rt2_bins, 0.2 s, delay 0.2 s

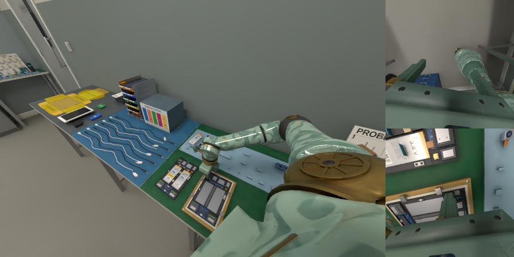R 337 -340 933, 0 0 -100, 35 -94 0, 0. L 299 398 1161, 0 0 -100, 0 -100 0, 110. Base. Camera 95 -53 1529, 62 -48 -62, -62 -79 0

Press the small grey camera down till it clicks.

0 128 128 120 128 128 128 254 128 128 128 128 128 128 0 128 128 128
